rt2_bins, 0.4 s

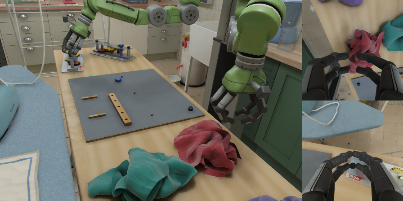R 705 -225 104, 57 11 -81, 19 -98 0, 0, tips 18 -7 146, 18 6 146, -18 15 146, -18 -15 146. L 378 535 124, 0 0 -100, 95 -32 0, 17, tips 18 16 131, 18 -16 131, -18 -16 130, -18 16 130. Base. Camera 787 893 454, -37 -79 -49, -91 40 4

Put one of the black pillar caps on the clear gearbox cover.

0 128 128 125 128 128 128 254 128 128 128 128 128 128 128 128 128 128 128 128 128 128 128 128 128 128 221 128 128 128 128 128 128 128 128 128 128 128 128 128 128 128
